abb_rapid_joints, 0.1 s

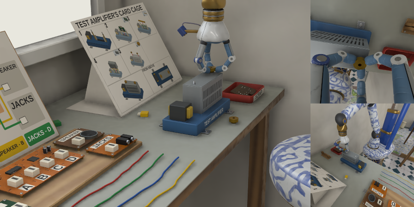R joints 30 19 38 102 -13 64 103, 491 10 113, 0 0 -100, -1 -100 0, 19, tips 0 -22 132, 13 6 131, -15 5 132. Torso joints 407. Camera -461 1105 503, 70 -64 -32, -68 -73 -2
MoveAbsJ [29.7,19.1,37.9,101.7,-13.1,63.6,103.3], vmax, fine, tool0;
g_MoveTo 18.8;
Set_thumb [0.0,-21.8,132.3];
Set_index [13.2,6.5,131.5];
Set_middle [-14.7,5.4,132.5];
Set_torso [406.8];

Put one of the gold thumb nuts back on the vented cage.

MoveAbsJ [24.2,17.6,31.0,101.9,-10.6,63.4,132.1], vmax, fine, tool0;
g_MoveTo 3.7;
Set_thumb [0.0,-12.5,127.7];
Set_index [6.2,1.7,126.7];
Set_middle [-7.7,-1.0,127.8];
